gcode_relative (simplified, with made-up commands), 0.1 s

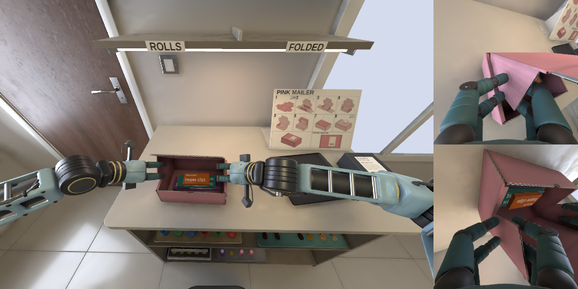R 452 -26 119, 56 51 -66, -32 86 39, 19, tips 18 -18 130, 19 17 131, -19 16 130, -19 -16 127. L 461 198 119, 58 -50 -65, -33 -87 38, 0, tips 19 9 131, 19 -3 125, -19 -8 129, -19 6 131. Base. Head 0 41. Camera 135 1 524, 75 0 -66, 0 -100 0

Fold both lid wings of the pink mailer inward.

T1 G91 G1 X-27.7 Y-1.2 Z0.0 A1.2 B5.9 C4.2 S27.5
T1 M100 (middle) 0.0 -1.0 -0.1
T1 M100 (ring) 0.0 3.6 0.2
